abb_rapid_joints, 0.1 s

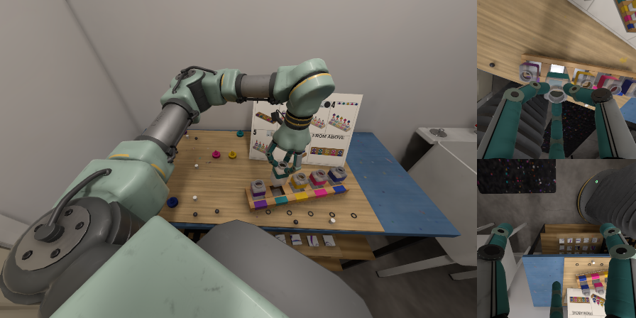R joints -6 112 22 118 -101 113 87, 334 -421 278, 0 0 -100, 0 100 0, 142, tips 0 -82 147, 71 41 147, -71 41 147. L joints 93 29 -79 111 -128 126 32, 439 98 187, 0 1 -100, 99 -12 0, 27, tips 0 21 146, 19 -10 146, -20 -11 147. Torso joints 343. Base. Head 32 47. Camera 92 40 558, 57 37 -73, 54 -84 0
T_ROB_R: MoveAbsJ [-6.5,112.1,22.1,117.5,-100.6,112.8,86.8], vmax, fine, tool0;
T_ROB_R: g_MoveTo 142.1;
T_ROB_R: Set_thumb [0.0,-81.9,146.7];
T_ROB_R: Set_index [70.7,40.8,146.7];
T_ROB_R: Set_middle [-70.7,40.8,146.7];
T_ROB_L: MoveAbsJ [93.1,28.6,-79.2,111.3,-127.5,125.9,32.3], vmax, fine, tool0;
T_ROB_L: g_MoveTo 27.2;
T_ROB_L: Set_thumb [0.0,20.6,145.7];
T_ROB_L: Set_index [18.7,-10.0,146.4];
T_ROB_L: Set_middle [-20.2,-11.0,146.6];
Set_torso [343.4];
Set_base [0.0,0.0,0.0];
Set_head [32.4,47.0];

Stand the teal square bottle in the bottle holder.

T_ROB_R: MoveAbsJ [-6.5,112.2,22.2,117.6,-100.5,112.7,87.0], vmax, fine, tool0;
T_ROB_L: MoveAbsJ [89.4,27.8,-80.2,112.3,-129.2,122.6,32.4], vmax, fine, tool0;
T_ROB_L: g_MoveTo 12.3;
T_ROB_L: Set_thumb [0.0,12.1,141.8];
T_ROB_L: Set_index [5.2,-3.5,139.4];
T_ROB_L: Set_middle [-6.9,-3.6,140.1];
